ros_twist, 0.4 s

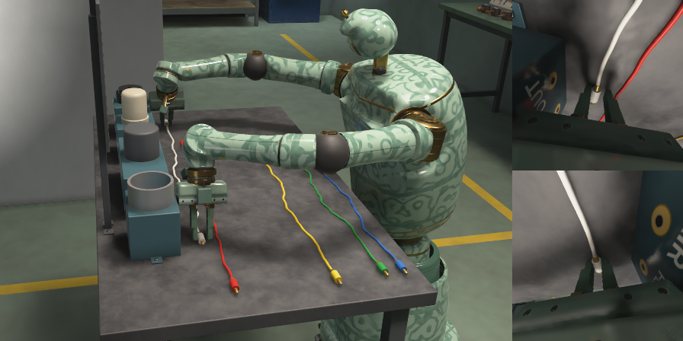R 679 -460 15, 0 -41 -91, 100 1 0, 14. L 673 299 15, 4 30 -95, -100 -2 -4, 23. Base. Camera 859 1547 754, -22 -88 -41, -97 23 3

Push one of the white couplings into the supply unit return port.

right_twist: {linear: {x: 0.000, y: 0.000, z: 0.000}, angular: {x: 0.00, y: 0.00, z: 0.00}}
right_gripper: {position: 0.001}
left_twist: {linear: {x: -0.006, y: -0.002, z: -0.003}, angular: {x: 0.23, y: 0.10, z: 0.00}}
left_gripper: {position: 0.023}
cmd_vel: {linear: {x: 0.000, y: 0.000}, angular: {z: 0.000}}
